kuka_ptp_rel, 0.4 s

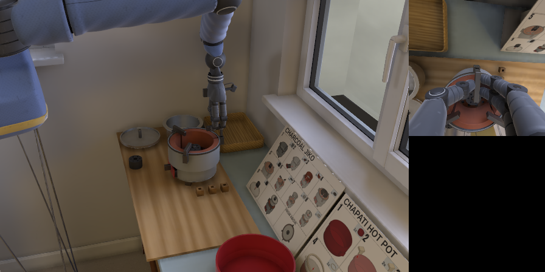R joints 98 18 -126 89 -60 7 -93, 806 -98 989, -1 -7 -100, -29 -96 7, 6, tips 0 -14 176, 15 14 178, -15 14 177. Torso joints 925. Camera -95 -1410 1847, 47 73 -50, 84 -54 1

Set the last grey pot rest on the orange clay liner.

PTP_REL {A1 -0.76, A2 -0.21, A3 0.17, A4 -0.63, A5 -0.16, A6 -0.48, A7 -0.29}
GRIP(0.0)
SET_torso({t1 0.9})
